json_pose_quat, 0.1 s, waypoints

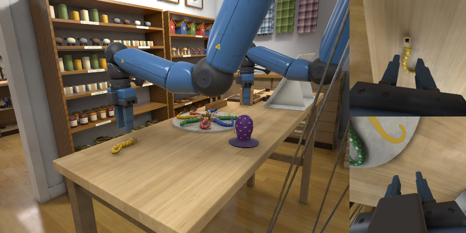R 479 -204 75, 0 0 -100, 71 -71 0, 34. L 515 379 76, 0 0 -100, -98 -18 0, 35. Base. Camera -167 661 285, 79 -56 -25, -59 -81 -5
{"right": {"position": [0.479, -0.204, 0.075], "rotation": [0.001, 0.924, 0.383, -0.002], "gripper": 0.034}, "left": {"position": [0.515, 0.379, 0.076], "rotation": [0.001, 0.768, -0.640, 0.000], "gripper": 0.035}, "base": [0.000, 0.000, 0.000]}

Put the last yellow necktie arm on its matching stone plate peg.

{"right": {"position": [0.479, -0.203, 0.075], "rotation": [0.001, 0.923, 0.386, -0.001]}, "left": {"position": [0.515, 0.379, 0.066], "rotation": [-0.001, 0.766, -0.643, 0.001]}}
